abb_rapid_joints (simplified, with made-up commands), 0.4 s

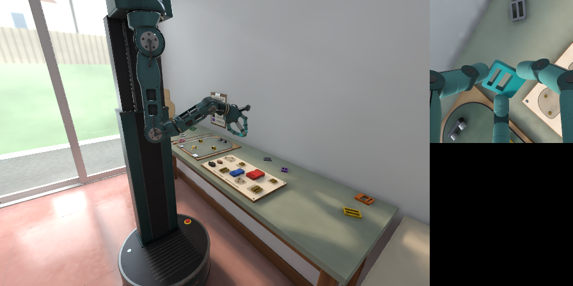R joints -70 -8 128 21 -48 151, 191 401 152, 16 55 -82, 8 -83 -55, 37, tips 0 -24 152, 24 14 152, -24 14 152. Torso joints 692. Base. Camera 875 -290 463, -75 56 -36, 60 80 0
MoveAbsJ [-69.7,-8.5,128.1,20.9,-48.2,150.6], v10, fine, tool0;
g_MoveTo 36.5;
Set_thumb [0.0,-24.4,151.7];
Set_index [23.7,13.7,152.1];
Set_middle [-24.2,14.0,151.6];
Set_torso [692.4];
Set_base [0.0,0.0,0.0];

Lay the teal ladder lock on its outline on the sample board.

MoveAbsJ [-69.8,-7.9,129.5,20.2,-50.1,151.5], v100, fine, tool0;
g_MoveTo 21.5;
Set_thumb [0.0,-23.1,151.0];
Set_index [17.8,11.7,150.1];
Set_middle [-19.8,11.5,150.5];
Set_torso [649.6];
Set_base [-0.1,0.0,0.0];
